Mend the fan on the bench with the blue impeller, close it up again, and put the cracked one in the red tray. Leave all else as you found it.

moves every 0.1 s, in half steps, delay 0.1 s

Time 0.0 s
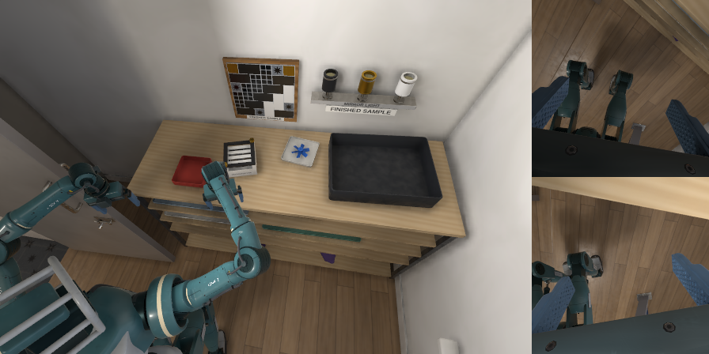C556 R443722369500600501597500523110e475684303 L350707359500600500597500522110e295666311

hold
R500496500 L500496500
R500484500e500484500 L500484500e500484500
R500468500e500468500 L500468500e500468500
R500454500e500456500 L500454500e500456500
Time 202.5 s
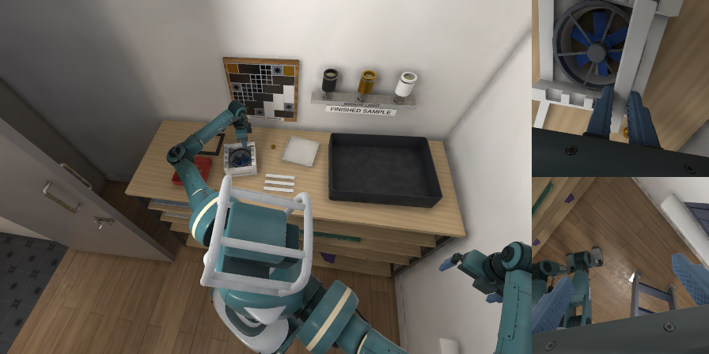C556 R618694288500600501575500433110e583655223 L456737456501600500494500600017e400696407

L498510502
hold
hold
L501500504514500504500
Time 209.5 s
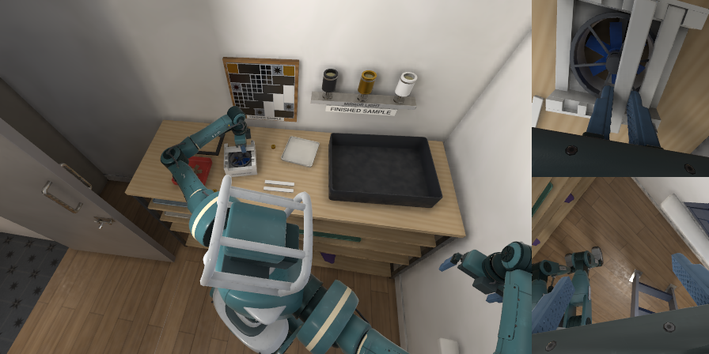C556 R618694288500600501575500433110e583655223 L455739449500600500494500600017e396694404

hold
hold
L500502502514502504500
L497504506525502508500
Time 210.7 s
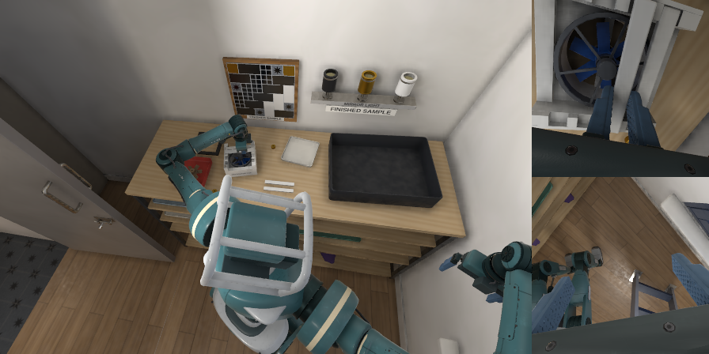C556 R618694288500600501575500433110e583655223 L455742450498598517494483598017e392693401

L501502494494500499500
L501504496486500500500
L500506498478500499500
L500508498476500498500
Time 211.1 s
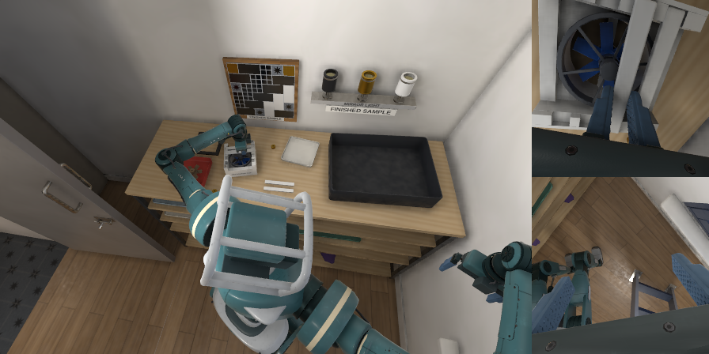C556 R619694288500600501575500433110e583655223 L455742449499599513494487599017e392693401

L500508500482500499500
L500508500490500498500
L498504500496500499500
hold
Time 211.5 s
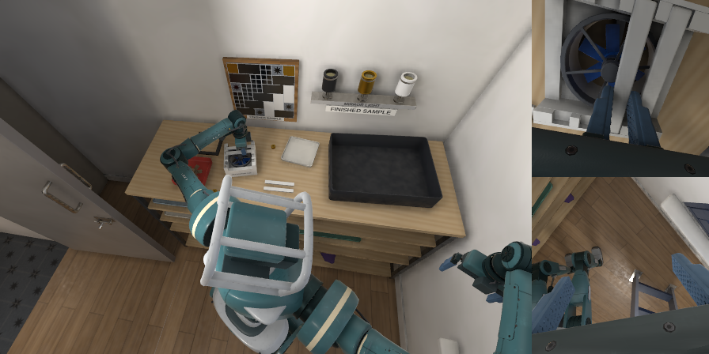C556 R619694288500600501575500433110e583655223 L455744449500600501494499600017e395695403

L500502500
hold
L500502500500500500510
L500502500500500500503
L500498500
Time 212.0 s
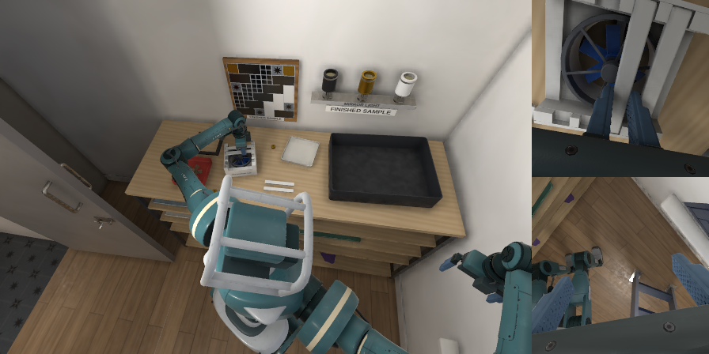C556 R619694288500600501575500433110e583655223 L455744449500600500494500600019e396695403

L500478500
L505458497
L521460483500502500500
L544476466500506500500
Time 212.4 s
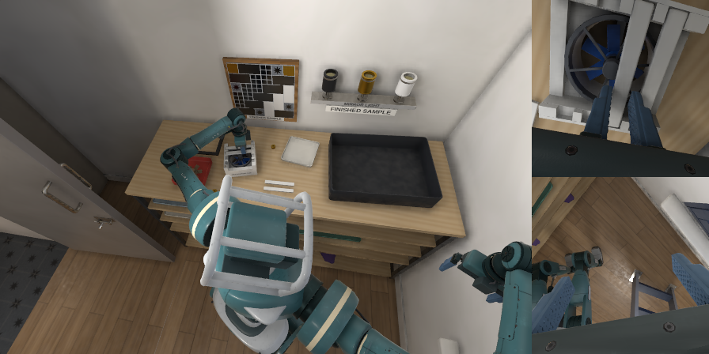C556 R619694288500600501575500433110e583655223 L455740449500600500494500600020e396695404

L569496448500510500500
L585508436500512500507e539512524
L592518429498512500500e545518525
L594524428498512500500
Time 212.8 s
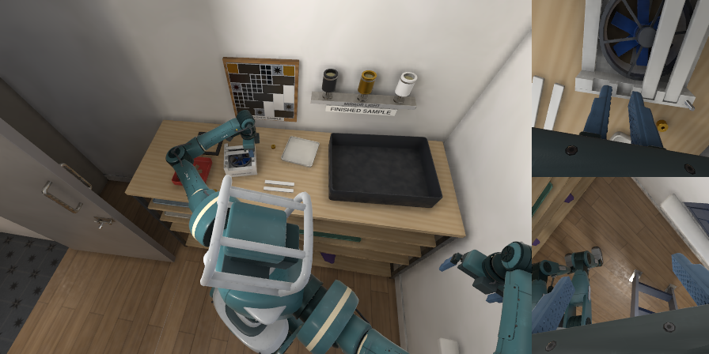C556 R619694288500600501575500433110e583655223 L468738439500600500500500600025e401697407

L592530427500512500500
L592532429500512500500
L590534431500512500500
L585540434500512500500
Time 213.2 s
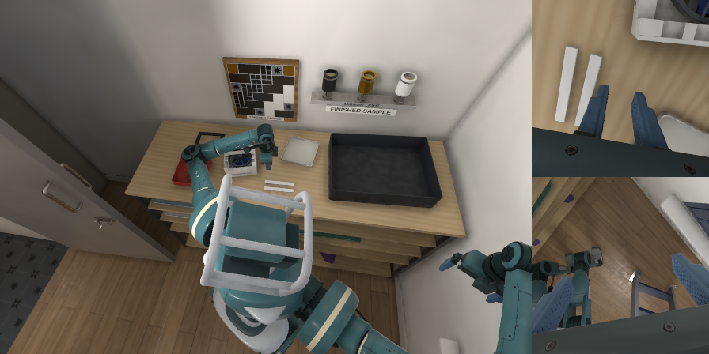C556 R619694288500600500575500433110e583654223 L487743424500600500509500600027e414703413

L565544449
L541544468498506498500
L518528487
hold
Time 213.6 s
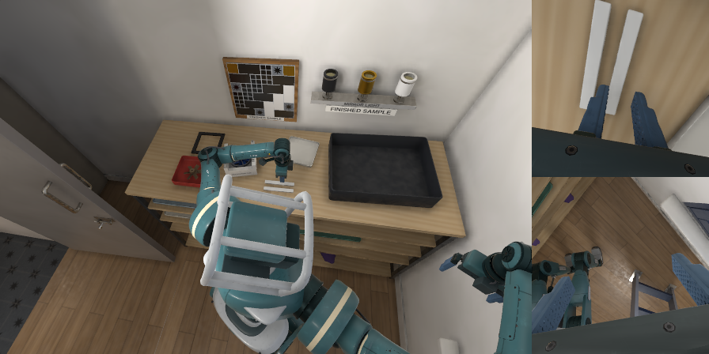C556 R619694288500600501575500433110e583654223 L501752414500600500515500599027e426710415

L500500500500500500500
hold
L500502500
L500516500
L500532500
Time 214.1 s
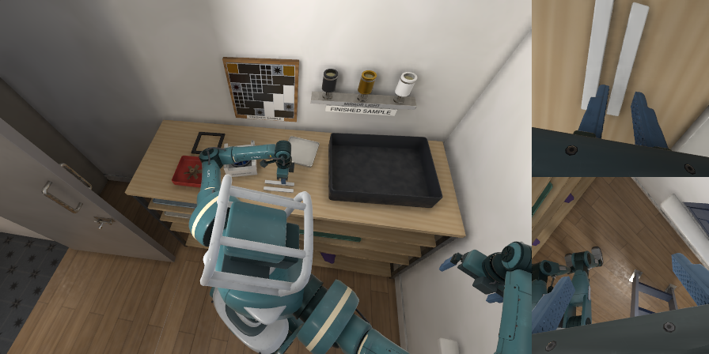C556 R619694288500600501575500433110e583654223 L502754413500600500516500599027e427710415

L500538500
L500536500
L500524500
L500510500500500500473
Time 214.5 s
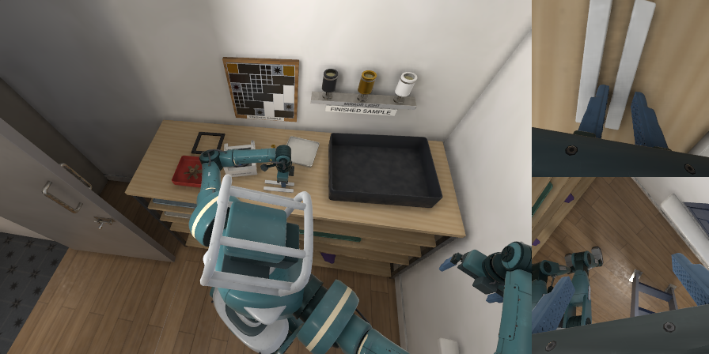C556 R619694288500600501575500433110e583654223 L502761413500600500516500599027e426713414

L500504500
hold
L500502500
hold
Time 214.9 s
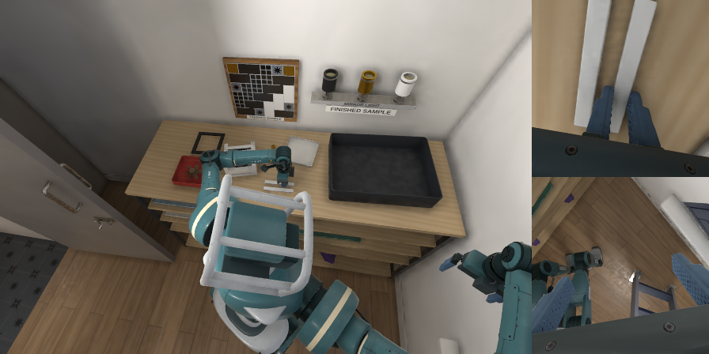C556 R619694288500600501575500433110e583654223 L502762413500600500516500599017e426713414

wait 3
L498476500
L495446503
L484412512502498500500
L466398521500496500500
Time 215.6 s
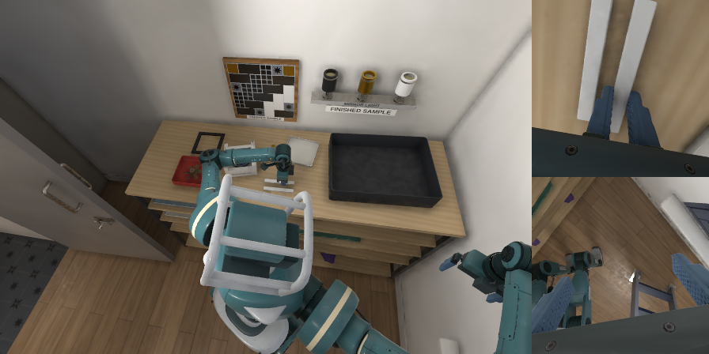C556 R619694288500600501575500433110e583654223 L501757413500600500516500599017e426711414

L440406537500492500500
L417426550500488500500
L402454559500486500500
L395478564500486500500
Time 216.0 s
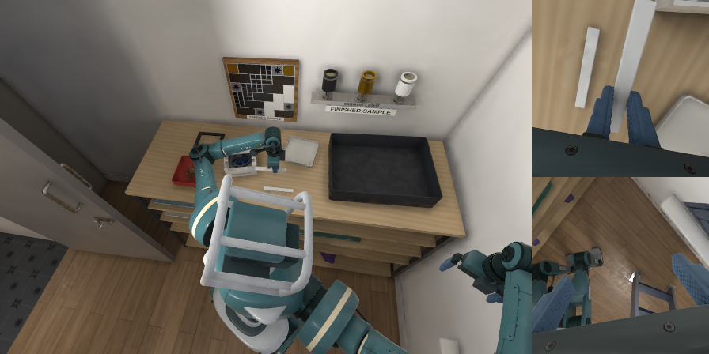C556 R619694288500600501575500433110e583654223 L490738420501600500510500599017e417703414

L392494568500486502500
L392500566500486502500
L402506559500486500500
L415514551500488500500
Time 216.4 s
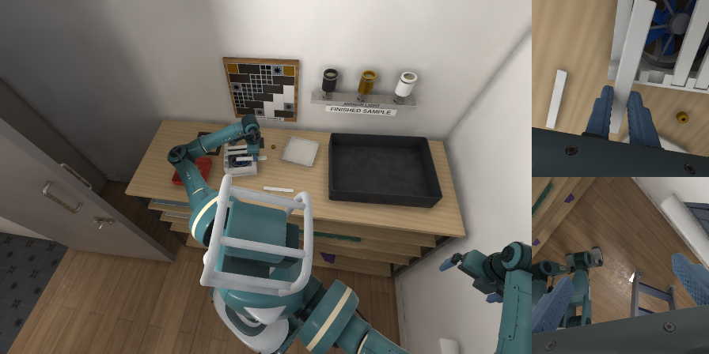C556 R619694288500600501575500433110e583654223 L468735434500600500500500600018e400696406

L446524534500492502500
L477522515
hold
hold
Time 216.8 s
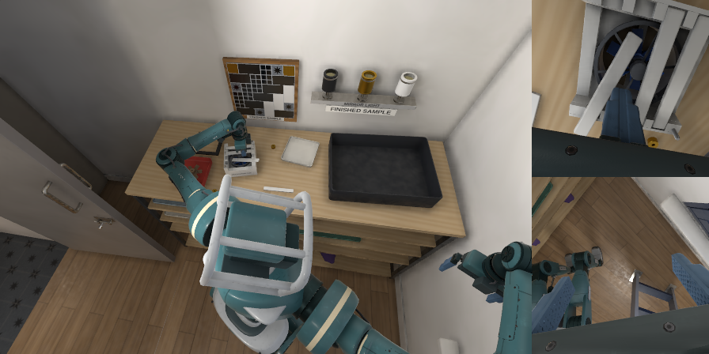C556 R619694288500600501575500433110e583654223 L456739441500600499494501600000e393692402

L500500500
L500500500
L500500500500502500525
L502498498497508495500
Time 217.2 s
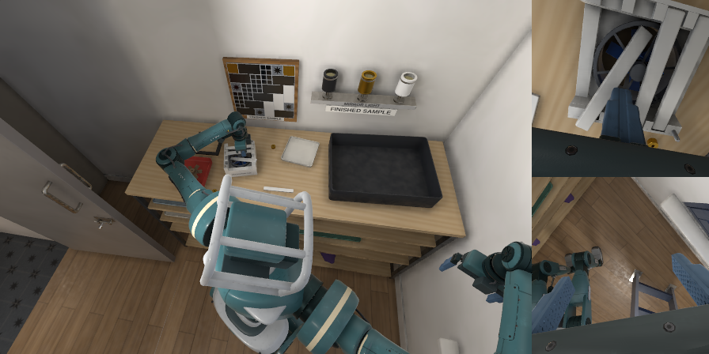C556 R619694288500600501575500433110e583654223 L456739441500600500494500600000e393692401

L503498494493514491500
L503498492490524486500
L506498489488532484500
L508500489487534480500
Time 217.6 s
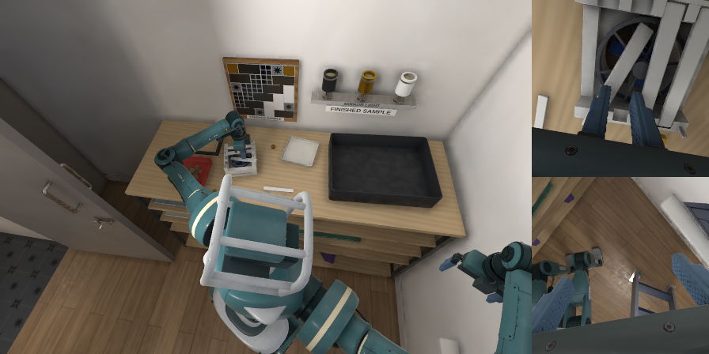C556 R619694288500600501575500433110e583654223 L456739441505600495504505600025e392692401

L506500489489534478500
L504502490491528482500
L503502492494520487500
L503502496497510493500
